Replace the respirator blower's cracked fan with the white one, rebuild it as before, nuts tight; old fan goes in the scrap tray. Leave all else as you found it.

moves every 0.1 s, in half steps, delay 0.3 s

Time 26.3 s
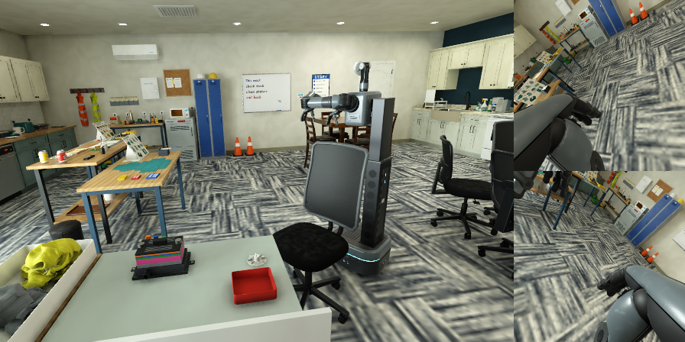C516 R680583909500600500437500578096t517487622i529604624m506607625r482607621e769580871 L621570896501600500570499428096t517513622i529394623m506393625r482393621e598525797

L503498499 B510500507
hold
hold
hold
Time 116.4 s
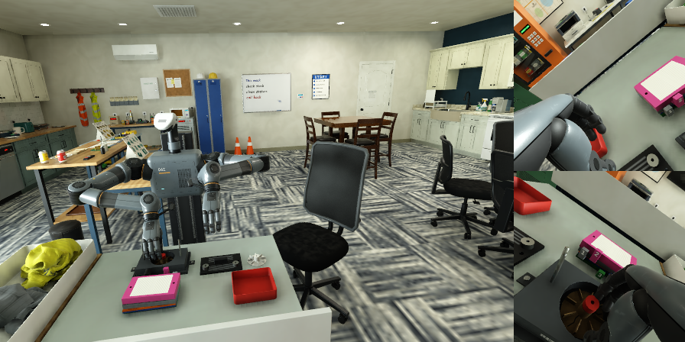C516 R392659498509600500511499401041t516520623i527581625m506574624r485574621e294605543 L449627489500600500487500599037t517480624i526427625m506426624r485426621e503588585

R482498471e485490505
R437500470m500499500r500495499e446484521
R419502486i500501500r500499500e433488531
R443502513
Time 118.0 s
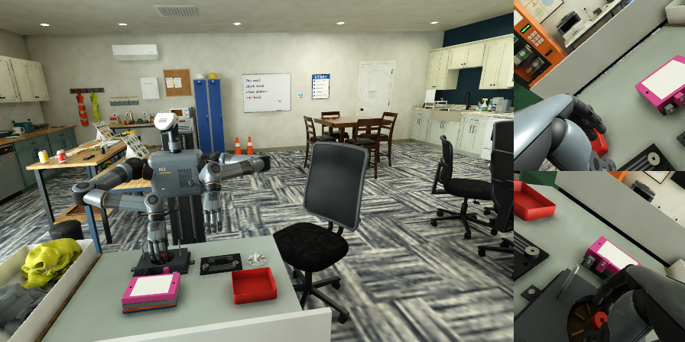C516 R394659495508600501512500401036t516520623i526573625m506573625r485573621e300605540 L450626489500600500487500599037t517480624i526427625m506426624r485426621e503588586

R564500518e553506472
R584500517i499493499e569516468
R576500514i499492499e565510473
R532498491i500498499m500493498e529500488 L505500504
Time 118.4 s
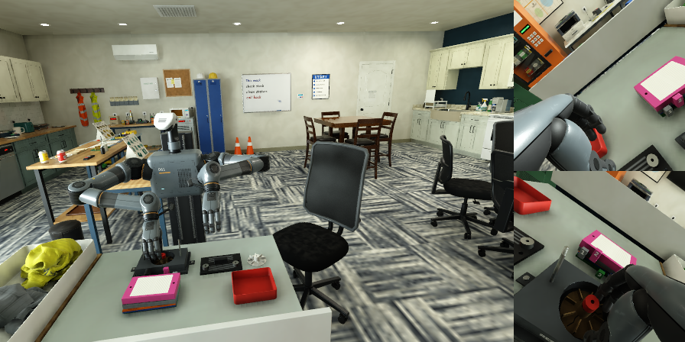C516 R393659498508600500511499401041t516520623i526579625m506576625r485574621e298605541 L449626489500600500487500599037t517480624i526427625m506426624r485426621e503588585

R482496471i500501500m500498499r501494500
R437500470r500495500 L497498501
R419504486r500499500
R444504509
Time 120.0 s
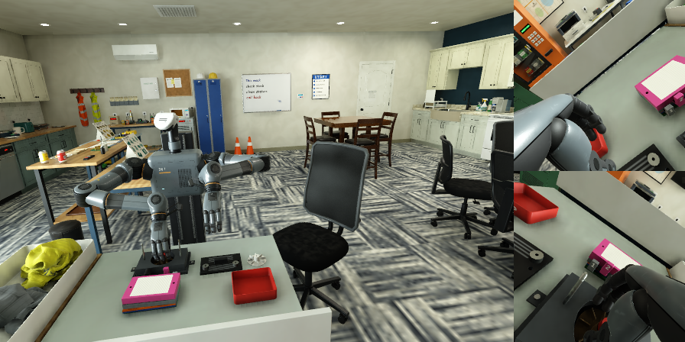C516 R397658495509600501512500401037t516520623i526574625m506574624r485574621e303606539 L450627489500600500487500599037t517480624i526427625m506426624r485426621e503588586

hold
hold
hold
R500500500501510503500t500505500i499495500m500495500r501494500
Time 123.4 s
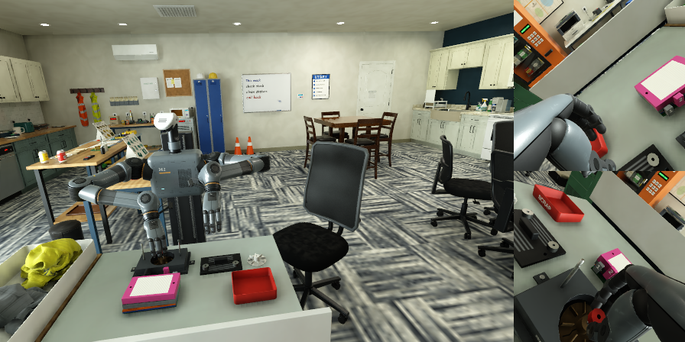C516 R394656494500600500542500409016t517531623i525563624m506564624r486559621e296600541 L450626489500600500487500599037t517480624i526427625m506426624r485426621e503588586

R497432501 L497500501
R496414498e497454501 L488500502e502500501
R491410496e497450503 L478500502e492498488
R470426490499504502500 L457500504
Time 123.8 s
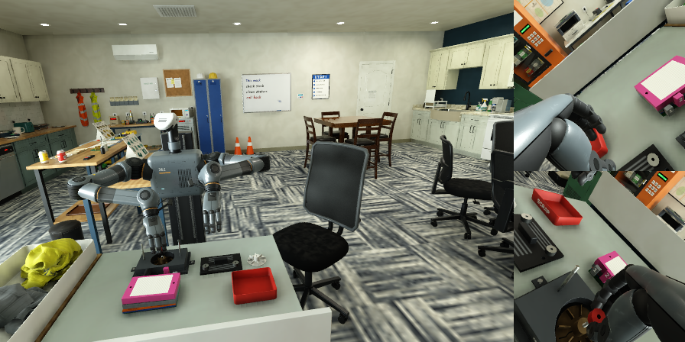C516 R394648494500600500542500409016t517531623i525563624m506564624r486559621e296596541 L450627489500600500487500599037t517480624i526427625m506426624r485426621e503588585

R446450480500510500500 L436502508
R422472470500514500500 L412504509
R407488464502516501500 L397504509
R403496462502518501500 L390504511
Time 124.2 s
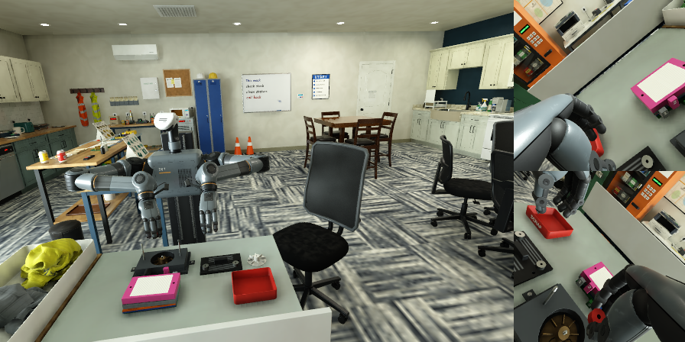C516 R391632493500600500541500409016t517531623i525563624m506564624r486559621e294588543 L445627490500600500487500599037t517480624i526427625m506426624r485426621e501588583

R403496462500518500500e454484544 L387506512e443502438
R402496464500516500500 L387504512
R402496464499516502500 L391506513
R414496467499516502500 L409518512
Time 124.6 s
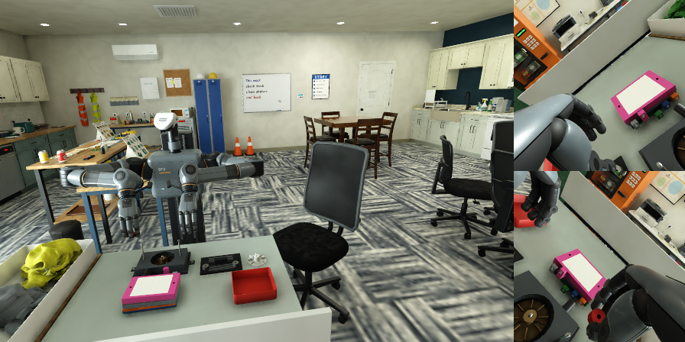C516 R372628486500600501529501404016t517531623i525563624m506564624r486559621e283586551 L423628492500600500487500599037t517480624i526427625m506426624r485426621e493591572

R427496472500514500500 L430532508
R450498479500510500500 L462550504
R472498489 L485564500e488522493
R489498495499502502500 L497568501
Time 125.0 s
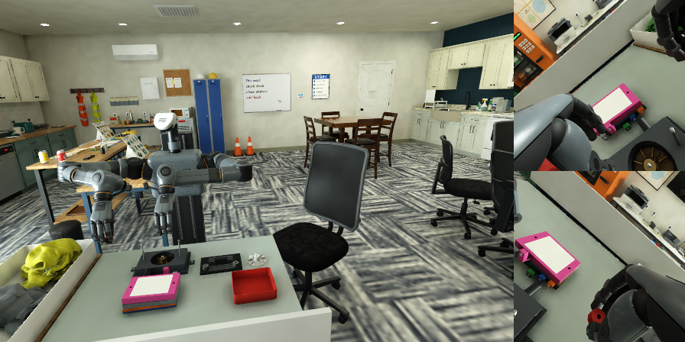C516 R351627479500600500517500402016t517531623i525563624m506564624r486559621e275583559 L400630494500600500487500599037t517480624i526427625m506426624r485426621e479592560

L502564501
L502550501
L500530500
L500514500
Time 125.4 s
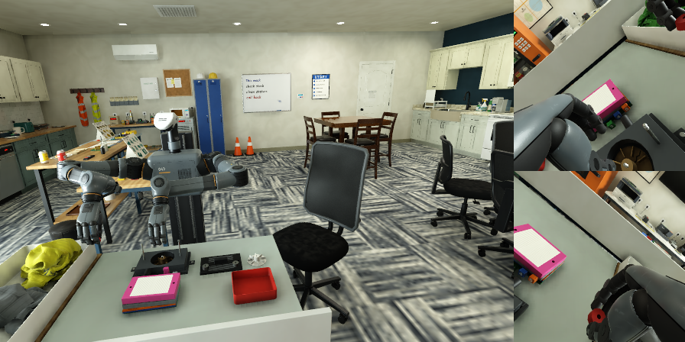C516 R343626476500600500513500401016t517531623i525563624m506564624r486559621e273582562 L395644495500600500487500599037t517480624i526427625m506426624r485426621e475599558

hold
hold
hold
L501508503
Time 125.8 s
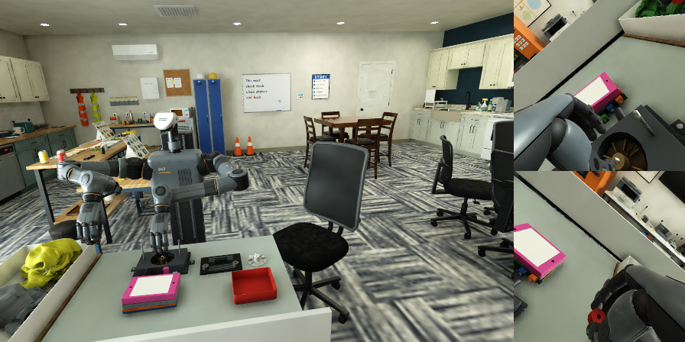C516 R343626476500600500513500401016t517531623i525563624m506564624r486559621e274582562 L395650495500600500487500599037t517480624i526427625m506426624r485426621e475601558

L502518505
L504532506
L503544508
L502544505
L501532503e501510503
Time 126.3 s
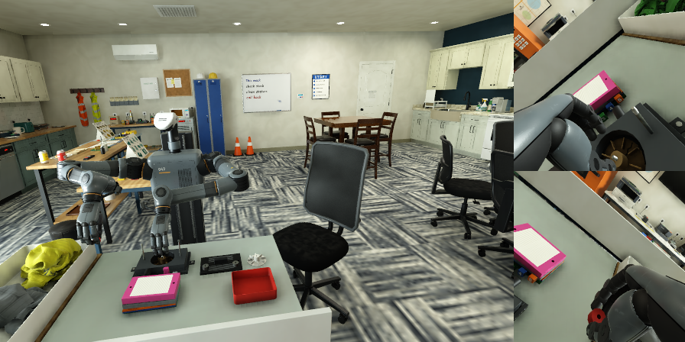C516 R343626476500600500513500401016t517531623i525563624m506564624r486559621e274582562 L395653496500600500487500599037t517480624i526427625m506426624r485426621e476603558

L501524503e500502500
L502518501
L500510500
L500504500
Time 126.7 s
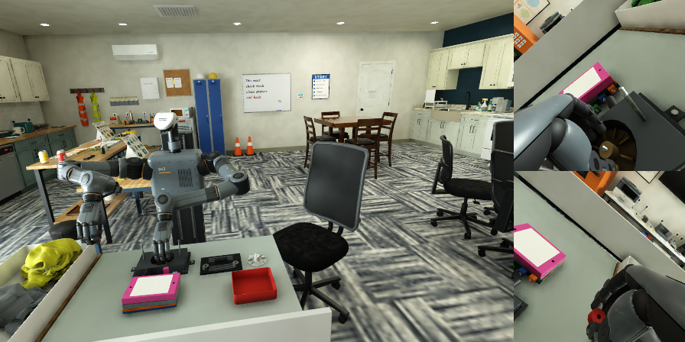C516 R343626476500600500513500401016t517531623i525563624m506564624r486559621e273582562 L395661497500600500487500599037t517480624i526427625m506426624r485426621e476606559

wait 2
L500500500t500494500i499506500m500505500r501506500
Lt500489500i499511500m500511500r501511500
Lt500488500i499512500m500512500r501512500
Lt500499500i500502500m500501500r500505500
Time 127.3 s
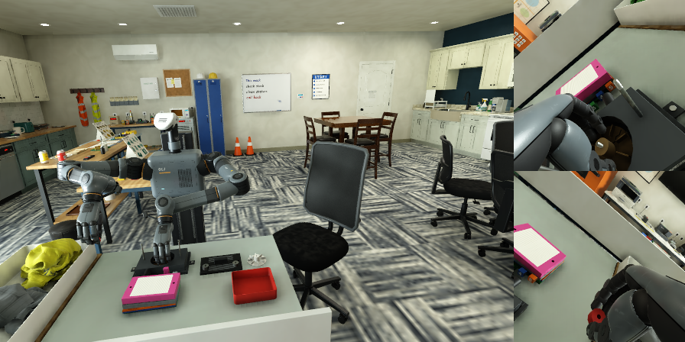C516 R343626476500600500513500401016t517531623i525563624m506564624r486559621e274583562 L395663497500600500487500599037t517480623i526427625m506426624r485427621e476607559

Lt501497499i500502499m500499500r500503500
Lt501493498i500504498m500499499
Lt501489497i499507498m500504499r500502500
Lr500503500
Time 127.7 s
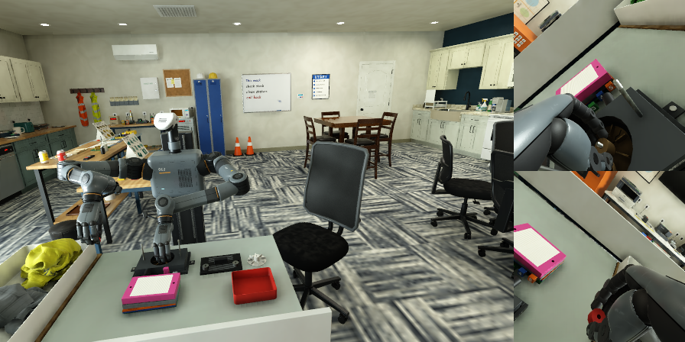C516 R343626476500600500513500401016t517531623i525563624m506564624r486559621e274583562 L395663497500600500487500599020t517472624i525435625m506435625r486438621e476607559

Lt501494499m500502500
Lt501495499i500505499
hold
hold
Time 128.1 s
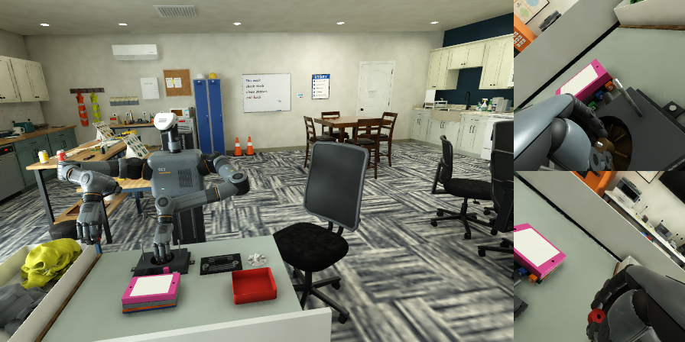C516 R343626476500600500513500401016t517531623i525563624m506564624r486559621e274583562 L395663497500600500487500599016t517469623i525436624m506436624r486439621e476607559

L502492501
L502484501
L500474500
L500466500
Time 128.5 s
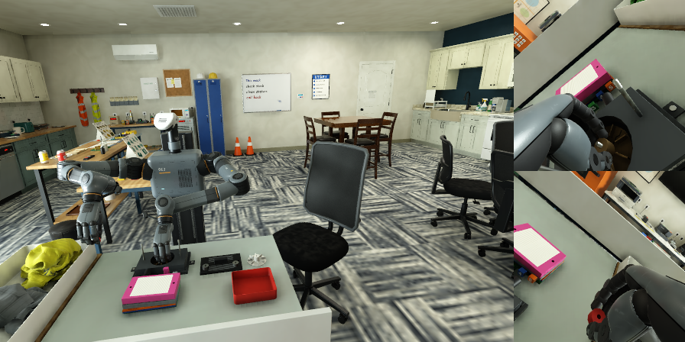C516 R343626476500600500513500401016t517531623i525563624m506564624r486559621e274583562 L395663497500600500487500599017t517470623i525437625m506436624r486441621e476607559

L499456502
L499450502
L500438500
L500426500e500460496
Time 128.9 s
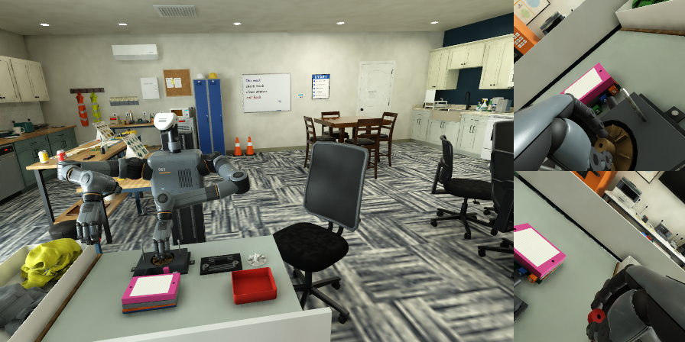C516 R343626476500600500513500401016t517531623i525563624m506564624r486559621e274583562 L395657497500600500487500599017t517470623i525437625m506436624r486441621e476604559

L504412500
L510408496
L539430484501498498500
L569458470501494498500
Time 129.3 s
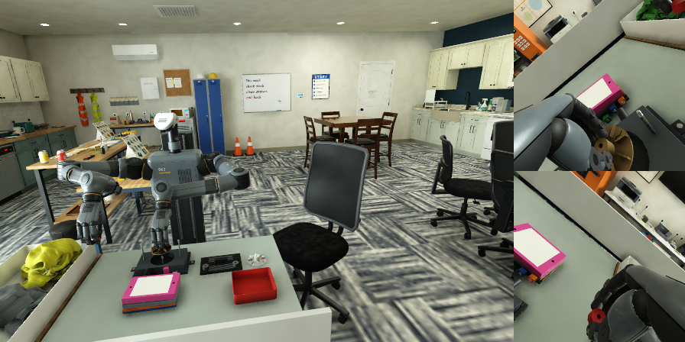C516 R343626476500600500513500401016t517531623i525563624m506564624r486559621e274583562 L395644497500600500487500599017t517470623i525437625m506436624r486441621e477599558

L593480458500492500500
L609494452500490500500e548490537
Re499494502 L614500450500490500500t501493499i500506499m500503499r500501500
L611498451500490500500t501492498
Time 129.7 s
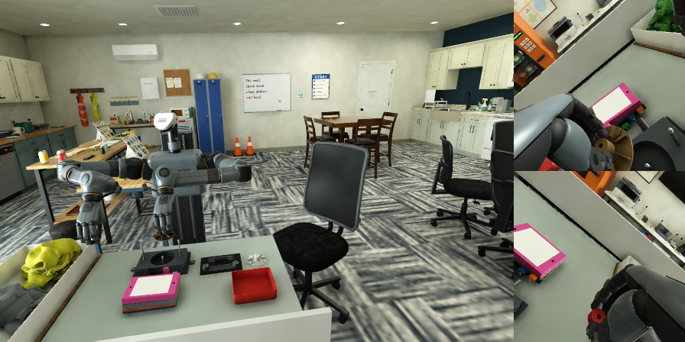C516 R343626476500600500513500401016t517531623i525563624m506564624r486559621e274583562 L403629493501600500485500599017t517470623i525437625m506436624r486441621e480592561

L611498451500490500500t501490498i499507498
L611500451500490500500
L611500451498490499500t502489497i499508498m500504499r500501500
L611500451498490499500
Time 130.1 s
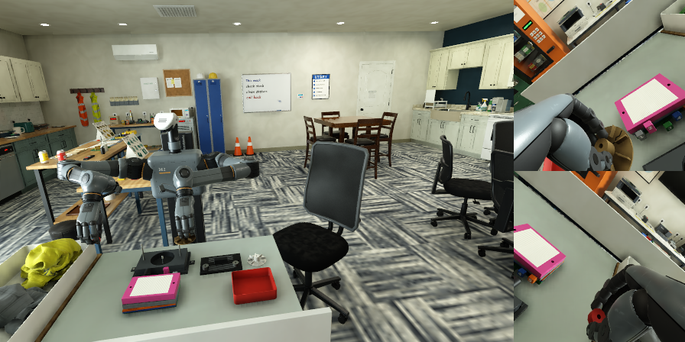C516 R343626476500600500513500401016t517531623i525563624m506564624r486559621e274582562 L428628482500600501478499598016t517470623i525437625m506436624r486442621e489590568

Rt501512497i499491497 L611498451498490499500
L610498453500490500500
L609500452500490500500
L607502451498490499500e489498489
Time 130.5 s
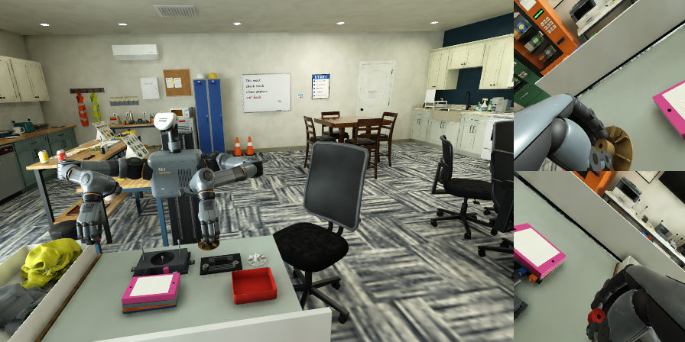C516 R343626476500600500513500401016t517531623i525563624m506564624r486559621e274582562 L452629471500600501471499596016t516469623i525437625m506436625r487443621e493591572

L597508458498490499500e483498482
R500500500501500498500 L580520464498492499500e481506479
L549542477
L522562489
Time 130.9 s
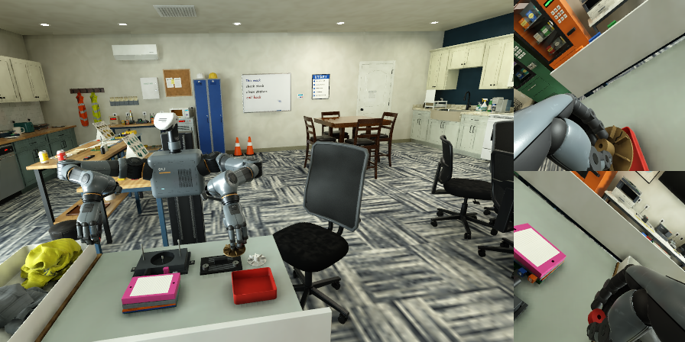C516 R343626476500600500513500401016t516531623i525562624m506564624r486559621e274582562 L477629460500600501464499593016t517469623i525437625m506436625r487443621e492591570

L506576496
L499572497t502493498i500506498
L498554499
L499532502
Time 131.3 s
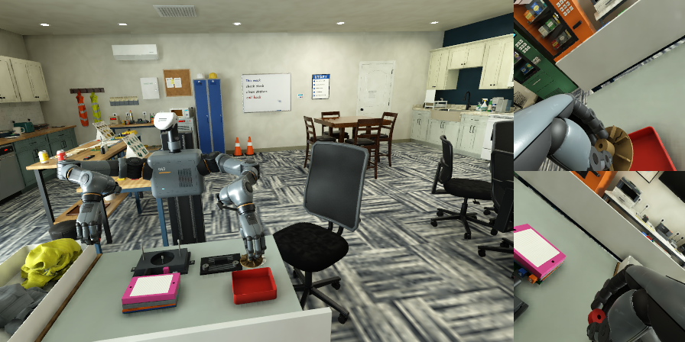C516 R343626476500600500513500401016t516531623i525562624m506564624r486559621e273582562 L489640455500600501460499592016t517469623i525437625m506436625r487443621e489596567

L499514502m500502499
hold
hold
L500512506
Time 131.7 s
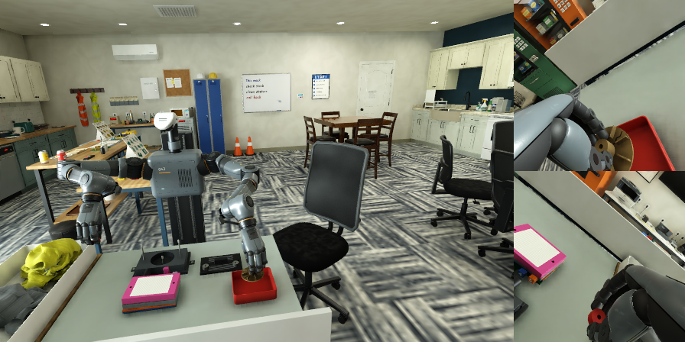C516 R343626475500600500513500401016t516531623i525562624m506564624r486559621e273582562 L489650454500600500460500592016t517470623i525438625m506437625r487443621e489600568

L500524511
L500538511
Rt503513496 L500548506e502512501
L498550504
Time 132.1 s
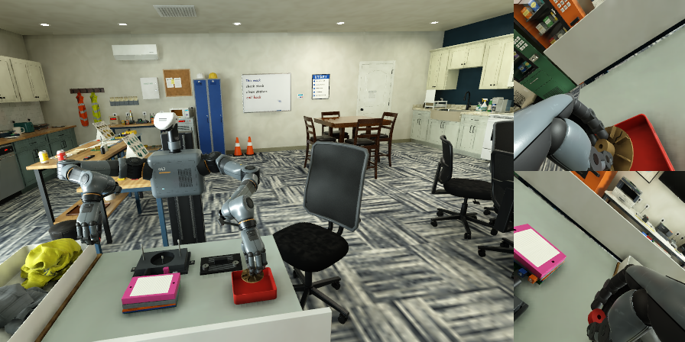C516 R343626476500600500513500401016t516531623i525562624m506564624r486559621e273582562 L489652455500600500460500592016t517470623i525438625m506437624r487443621e489601568

L500538500
L500528500
L500520500
hold
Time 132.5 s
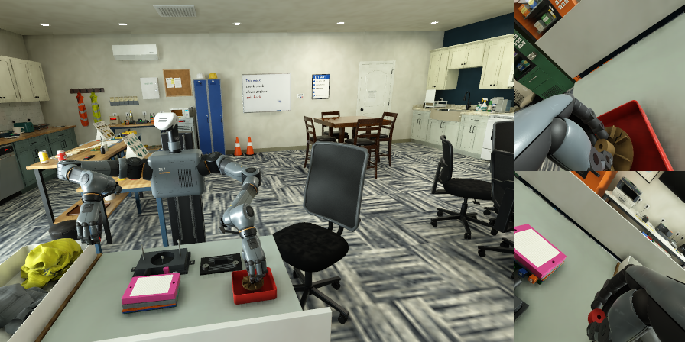C516 R343626476500600500513500401016t516531623i525562624m506564624r486559621e274582562 L489661457500600500460500592016t517470623i525438625m506437624r487443621e490604569

R499500502
hold
hold
Lt500494499i500504499
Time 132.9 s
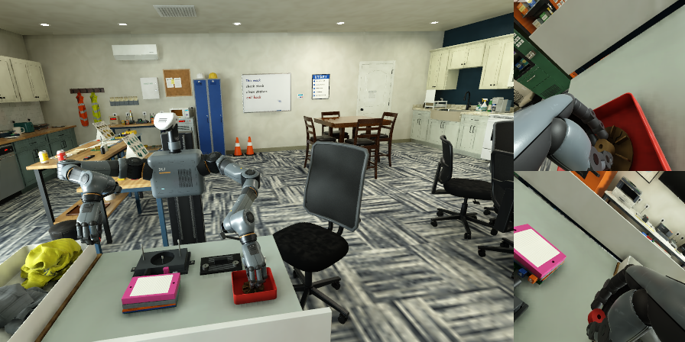C516 R343626476500600500513500401016t517531623i525562624m506564624r486559621e274582562 L489666457500600500460500592016t517470623i525438625m506437624r487443621e489606569

Lt500498500i500501500m500501500
Lt500501500i500499500m500499500r500499500
Li500499500m500498500r500498500
Lt500502500i500498500m500498500r500497500
Lt500502500i500497500m500497500r500497500
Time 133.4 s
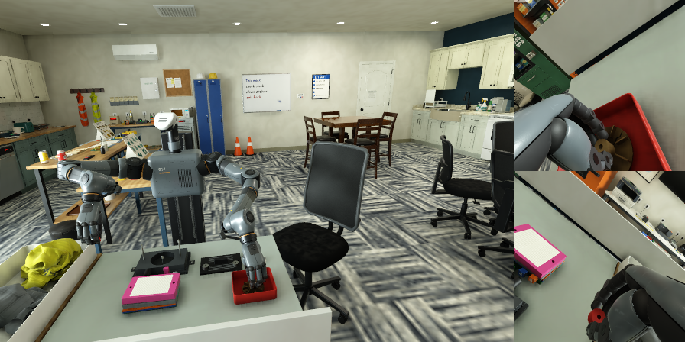C516 R343626476500600500513500401016t517531623i525562624m506564624r486559621e273582562 L489666457500600500460500592017t517471624i525437625m506436625r487443621e489606569

Lt500506500i501493500m500495500r499493500
Lt500508500i501491500m500492500r499488500
Lr499488500
Lr499491500
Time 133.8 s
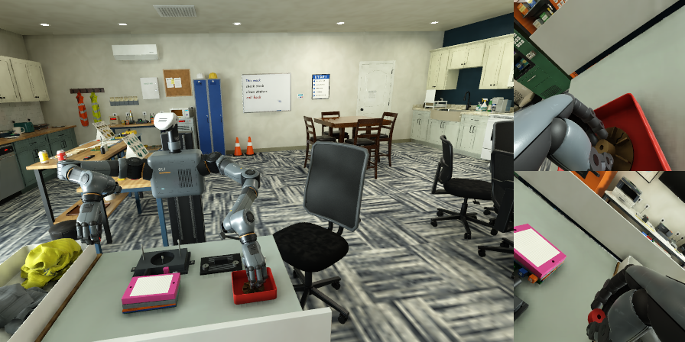C516 R343626476500600500513500401016t517531623i525562624m506564624r486559621e273582562 L489666457500600500460500592021t517472624i525435625m506434625r486440621e489606569

hold
hold
hold
L500498500
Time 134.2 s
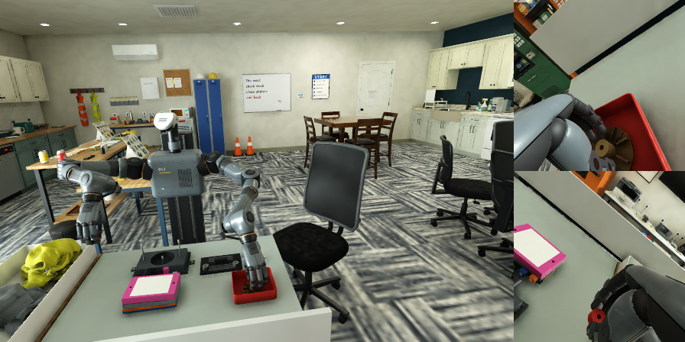C516 R343626476500600500513500401016t517531623i525562624m506564624r486559621e273582562 L489666457500600500460500592037t517480624i526427625m506426625r485427621e489606569

L500496500
L500488500
L499476502
L499450502
L500428504
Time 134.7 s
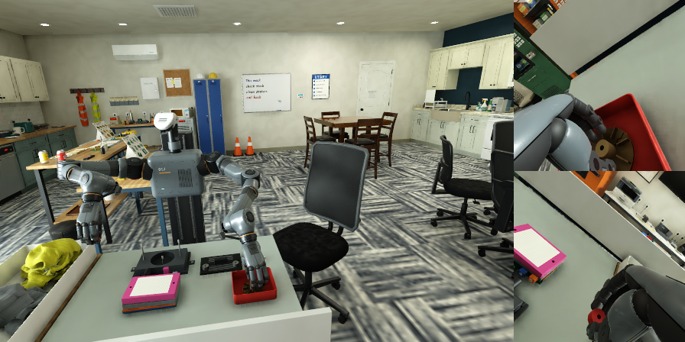C516 R343626476500600500513500401016t517531623i525562624m506564624r486559621e273582562 L489665456500600500460500592037t517480624i526426625m506426625r485426621e489606569

L501424518
L504436538
L507464572e553472561
L510488602e565470589
